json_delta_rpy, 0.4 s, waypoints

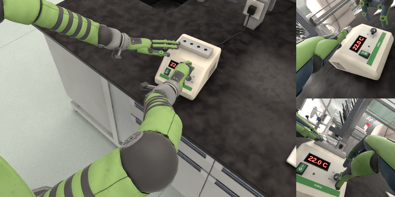R 824 -182 128, 65 10 -75, 75 7 66, 23, tips 16 13 147, 15 67 144, 6 35 80. L 828 -2 90, 36 -17 -92, -74 55 -39, 31, tips 63 -122 85, 27 -162 112, 4 -174 119. Camera 214 -543 885, 45 41 -79, 67 -74 0

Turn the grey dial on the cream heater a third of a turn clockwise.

{"right": {"position": {"x": 22.1, "y": 2.3, "z": -24.9}, "rotation": {"roll": 0.0, "pitch": -0.1, "yaw": 0.0}, "grip": 0.17, "thumb": {"thumb_x": -1.3, "thumb_y": 1.7, "thumb_z": 0.3}, "index": {"index_x": 0.0, "index_y": 0.3, "index_z": 0.2}, "middle": {"middle_x": 0.3, "middle_y": -1.4, "middle_z": 0.3}}, "left": {"position": {"x": 1.0, "y": -0.8, "z": -32.5}, "rotation": {"roll": 0.0, "pitch": -0.1, "yaw": 0.0}, "index": {"index_x": 0.2, "index_y": 0.4, "index_z": 0.4}, "middle": {"middle_x": 0.0, "middle_y": 0.0, "middle_z": 0.1}}}
